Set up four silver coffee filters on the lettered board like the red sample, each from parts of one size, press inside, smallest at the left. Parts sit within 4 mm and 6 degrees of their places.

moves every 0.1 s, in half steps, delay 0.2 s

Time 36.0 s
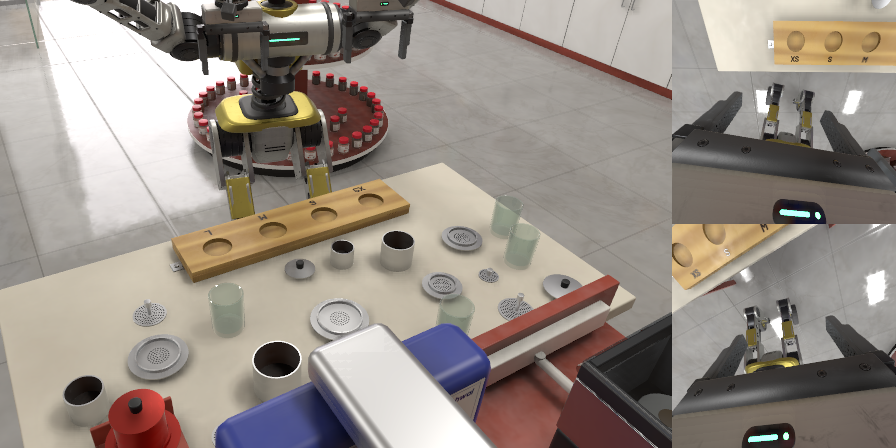C536 R454613541500600500405500468110e383571546 L525605543500600500405500469110e567562601

hold
B500500496
B501500486
B502500472
B503500459
R498500500 L498500500 B504500448
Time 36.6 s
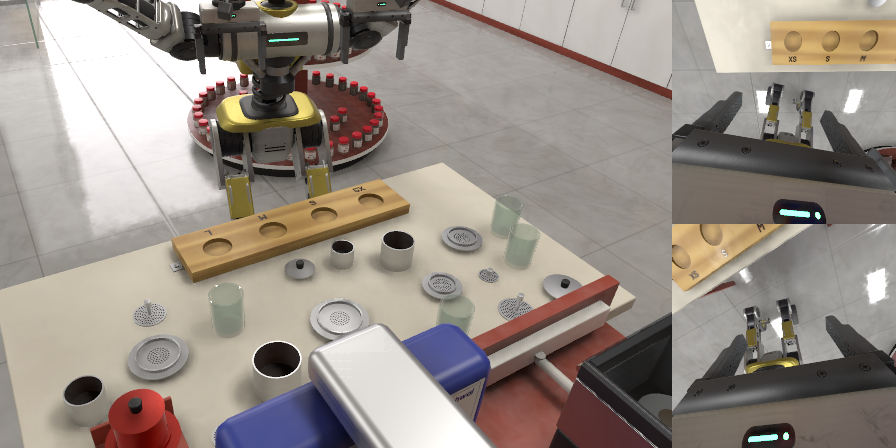C536 R450613541500600500404500473110e380571549 L522605541500600500404500473110e566562596

L498500500 B505500439
B506500432
B506499428
L498500500 B506499427
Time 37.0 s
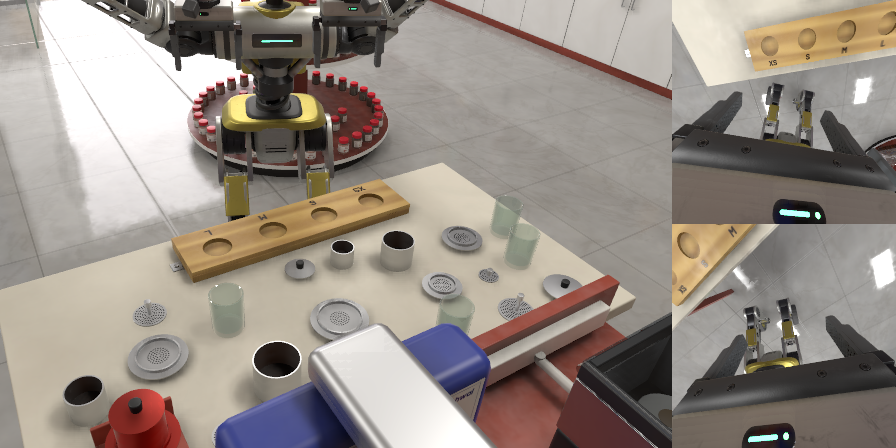C536 R433613543500600500400500493110e368571564 L503605528500600500400500493110e559562577

R498500502 L498500500 B506500429
B505500433
B504500439
R500500500 B504500448
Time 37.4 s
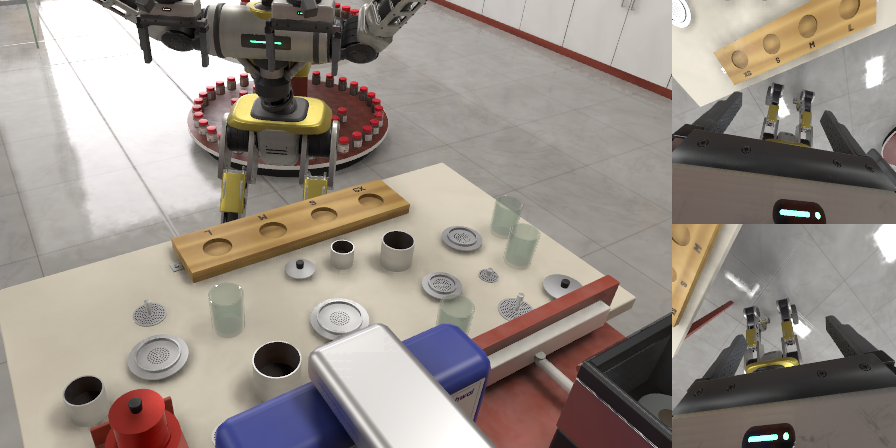C536 R419613549500600500401500512110e357572584 L485605521500600500401500513110e547562555

B504500460
R502500498 B502500473
L502500500 B501500486
R502500500 L504500501 B504500496
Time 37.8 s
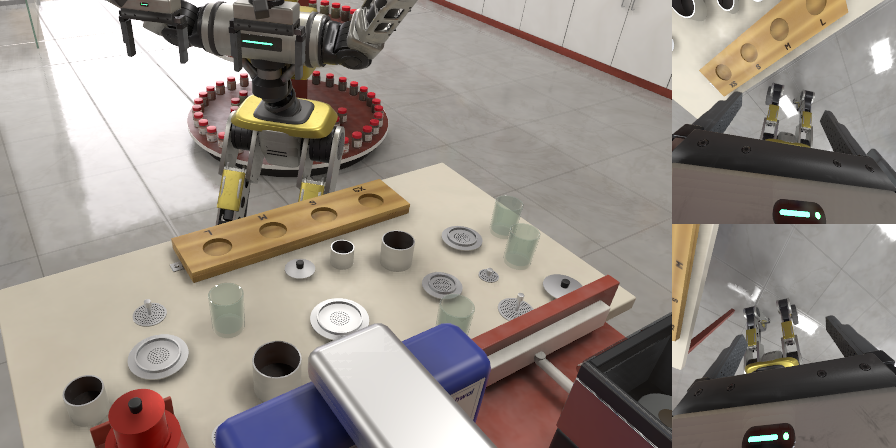C536 R410613554500600500403500525110e353571597 L471605518500600500403500525110e538562544

R502500498 B514500500
B528500501
L499502496 B542500500
B551500500
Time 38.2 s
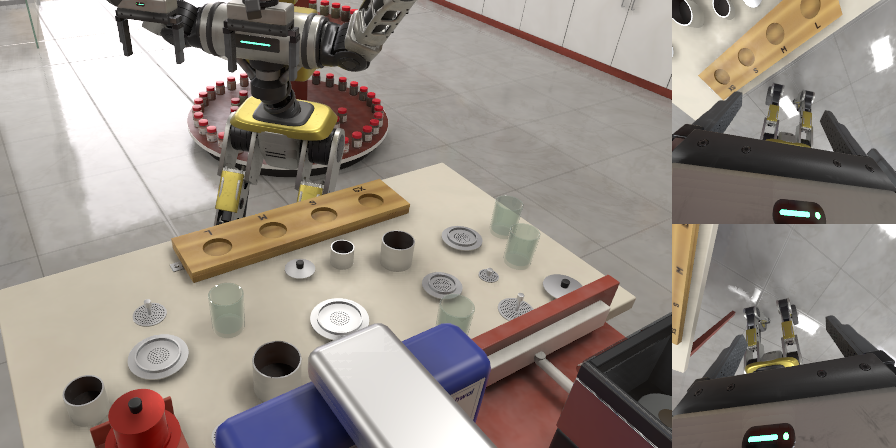C536 R408613549500600500403500526110e352571592 L470605512500600500403500526110e536563537

B557500499
B559499499
B558499500
B553500500
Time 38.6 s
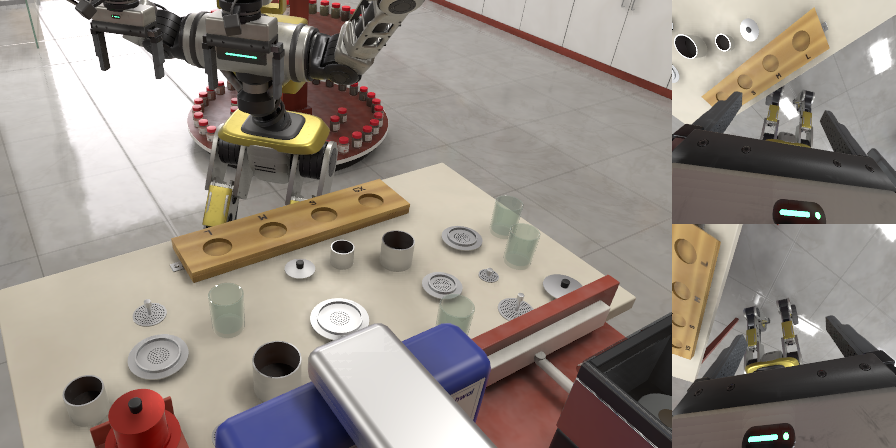C536 R402613525500600500403500526110e345571569 L463605488500600500403500526110e529563514

B545501500
B534500500
B521500500
B508500501
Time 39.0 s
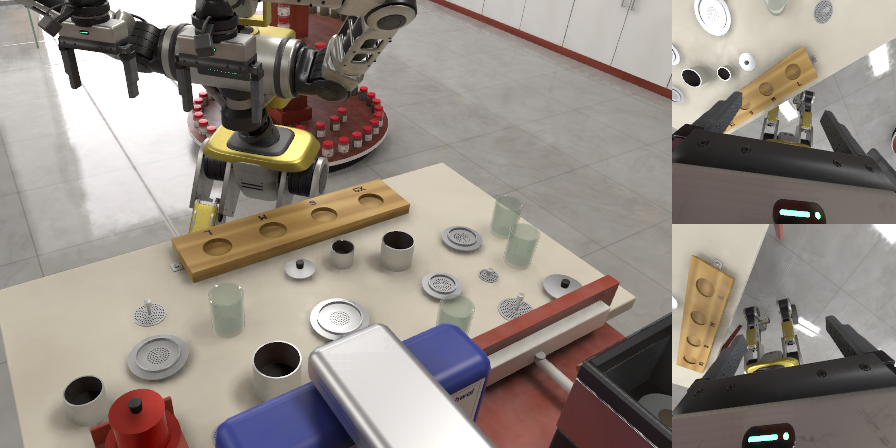C536 R396613504500600500403500526110e340571549 L457605467500600500403500526110e524563494

B500500506
B499500516
B501500528
B503500540
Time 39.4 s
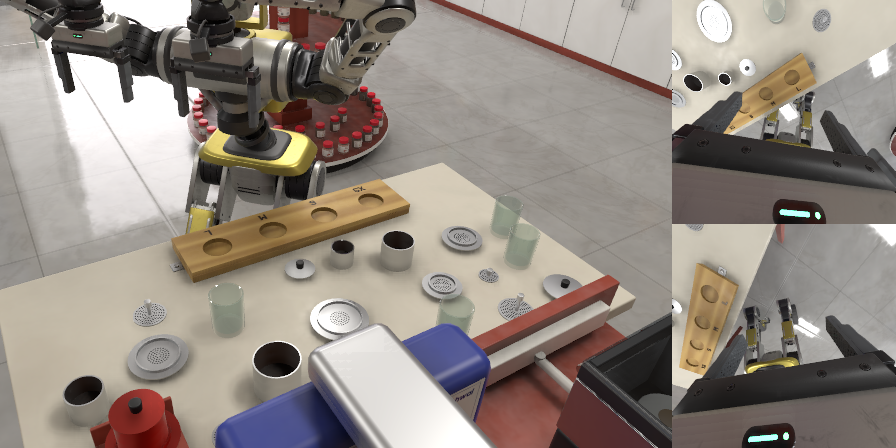C536 R397613503500600500403500524110e340571544 L459605467500600500403500524110e525563494

L502500500 B504500549
R502500500 B504500557
L502500500 B504500564
B504500570
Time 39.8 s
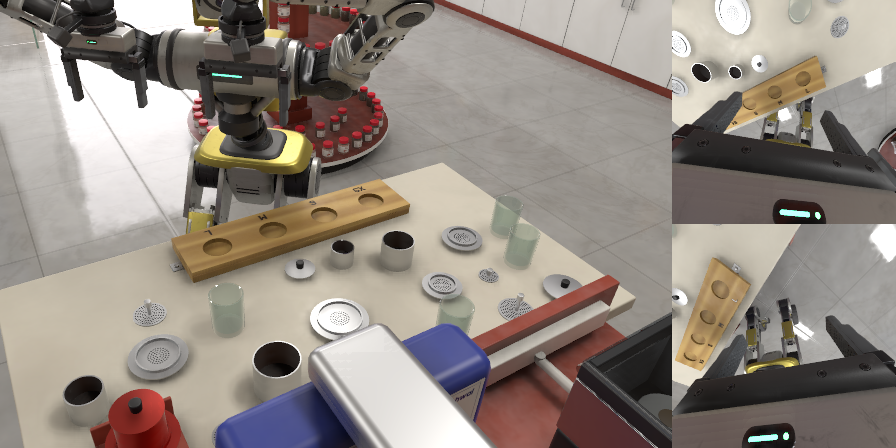C536 R409613493500600500400500507110e344571527 L476605468500600500400500507110e535563504

B504500573
B505501576
B505501577
R502500498 B504500576
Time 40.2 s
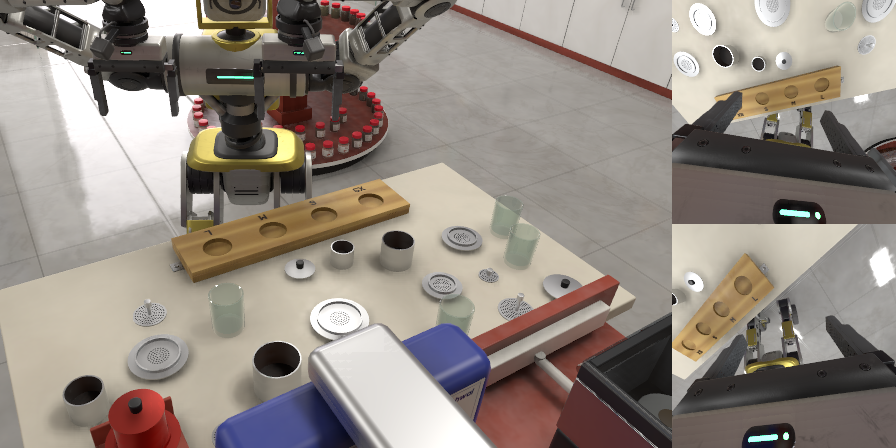C536 R424613484500600500401500487110e356571502 L495605473500600500401500487110e547563522

B504500573
B504500569
B504500563
B503500556
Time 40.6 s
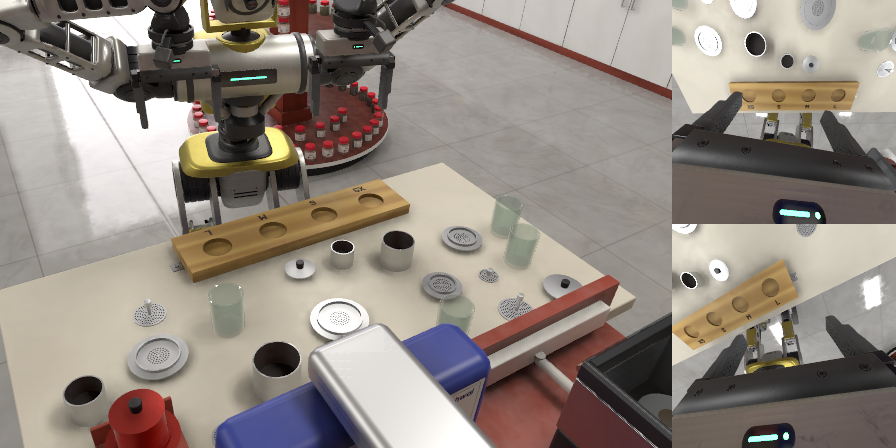C536 R444613478500600500406500465110e373571480 L515605483500600500406500465110e555563543

R498500500 B502500547
B502500537
R498500500 B502500527
R498500500 L498500498 B501500516
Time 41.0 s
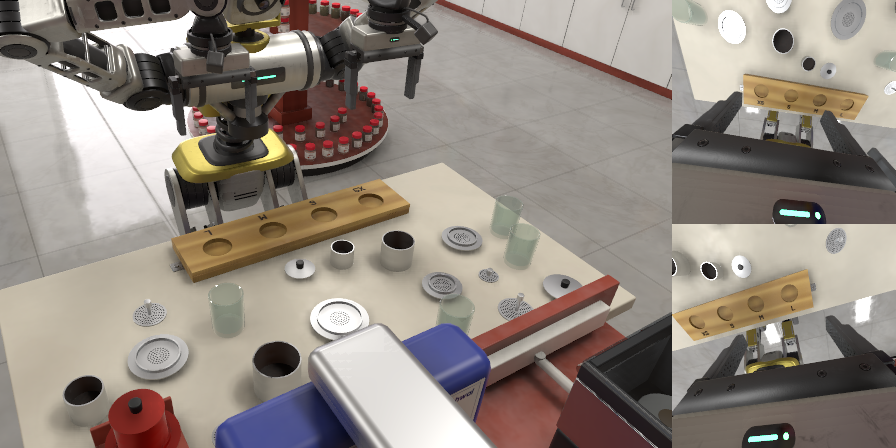C536 R457613476500600500413500451110e387571468 L527605493500600500413500452110e557563557

hold
hold
R498500500
hold
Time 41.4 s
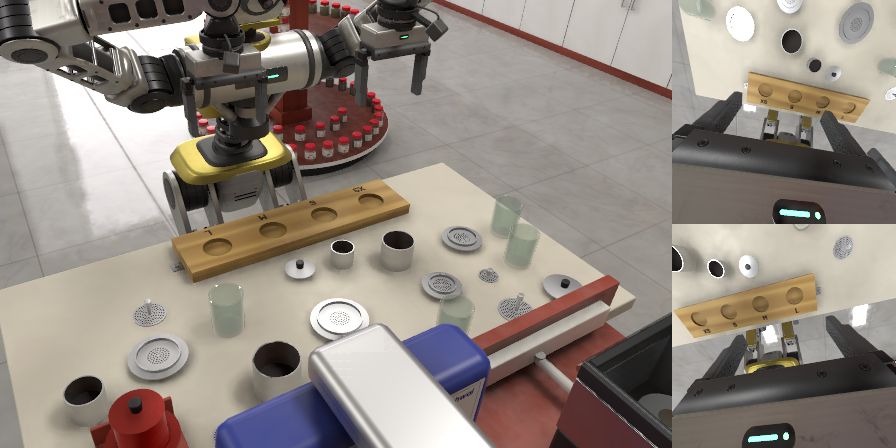C536 R459613476500600500414500449110e389571466 L529605494500600500414500449110e557563559

hold
L509516481498500498466
L516532460494500497500
L525546441492500497500
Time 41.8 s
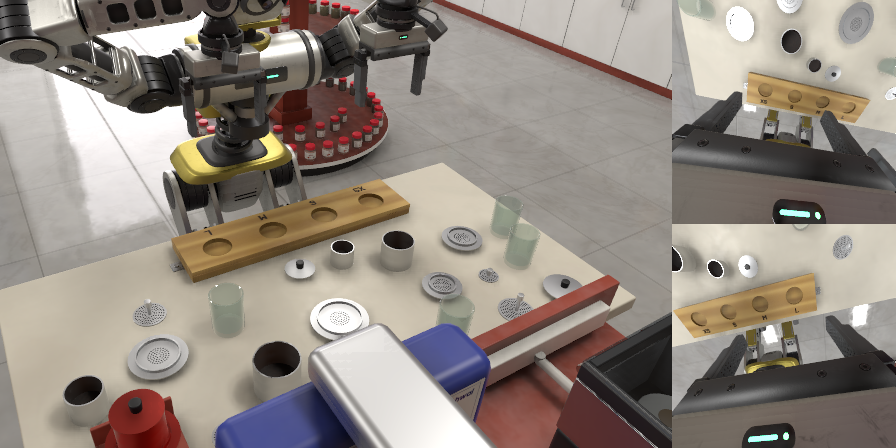C536 R459613476500600500414500449110e389571466 L529606493501600499414500449105e557563558

L531556430491500495500
L534562424489500492500e496520457
L534562422487500492500e494522457
L534562420487500494500e497528455
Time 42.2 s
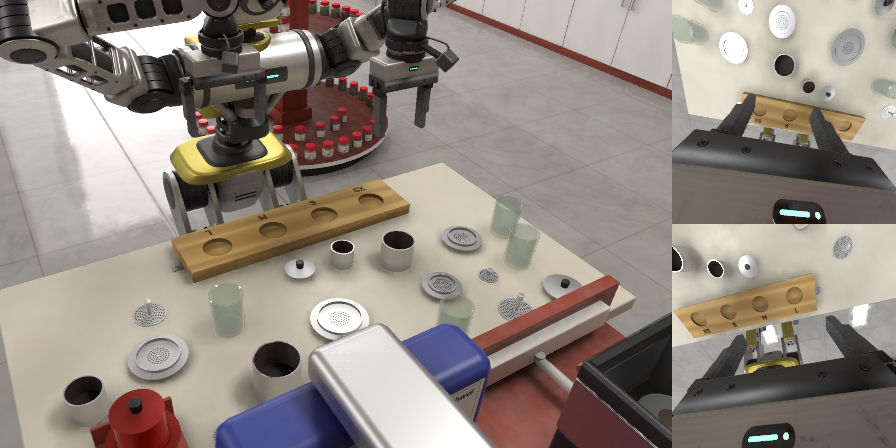C536 R459613476500600500414500449110e389571466 L537620476505600492414500449076e557568550

L534564420489500494500
L535564418487500492500
L535562418487500492500
L534562420487500494500
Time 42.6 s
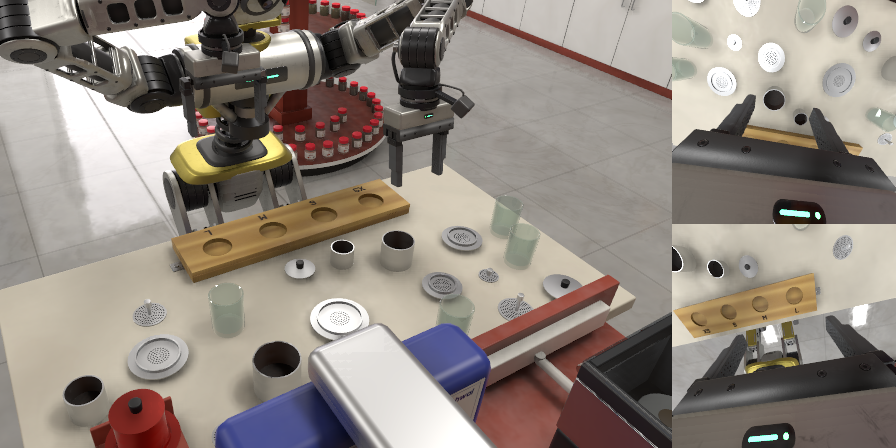C536 R459613476500600500414500449110e389571466 L543632461509598485414500449076e556575539

L534562420487500494500
L535560418487500492500
L535560418487500492500
L532556422489500492500
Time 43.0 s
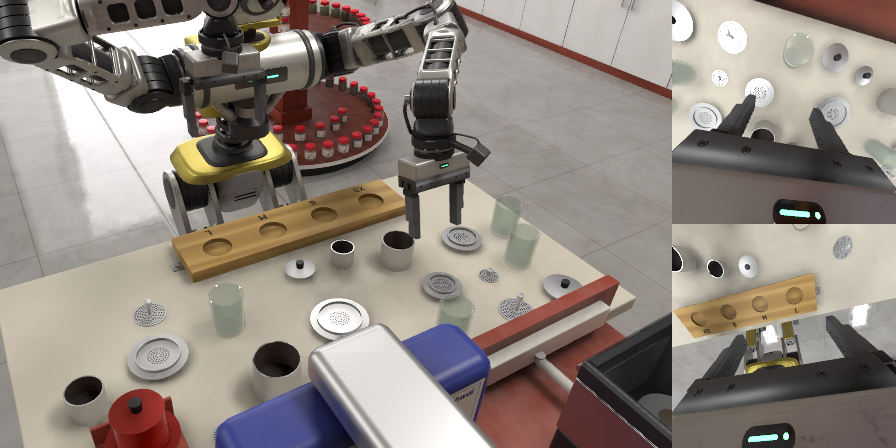C536 R459613476500600500414500449110e389571466 L551648441515596475414500449076e553586527

L531552428489500494500
L525542441491500495500
L519530454493500495500
L510514473494500497500
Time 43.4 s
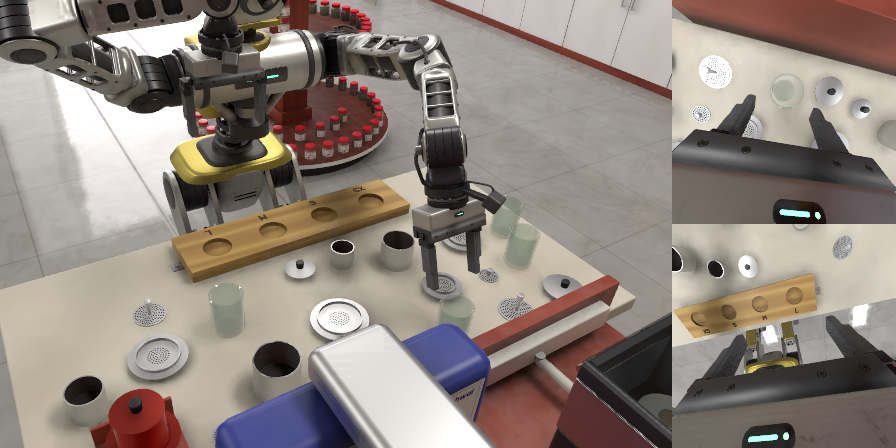C536 R459613476500600500414500449110e389571466 L557658428518594470414500449076e545599516

hold
hold
hold
L502522500
